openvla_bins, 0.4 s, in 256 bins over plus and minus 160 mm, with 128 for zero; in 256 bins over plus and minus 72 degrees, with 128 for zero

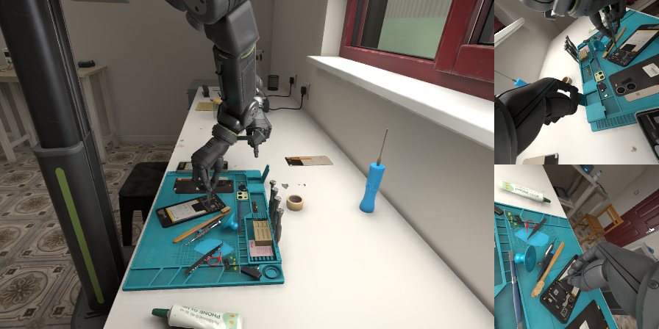R -91 54 667, -4 88 47, -77 27 -57, 0, tips 13 32 104, 20 43 105, 4 47 105, -8 35 51, -18 34 46. L 19 -51 850, -8 89 44, -38 -43 82, 0, tips 28 -65 79, 24 -89 104, 5 -33 54, -8 -32 49, -18 -31 46. Base. Camera 1180, 2 -89 -45

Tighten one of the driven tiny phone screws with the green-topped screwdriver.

128 128 128 127 151 140 0 129 128 128 128 129 128 128 128 128 128 128 128 128 128 128 128 128 128 128 128 128 0 128 128 128 128 128 128 128 128 128 128 128 128 128 128 128 128 128 128
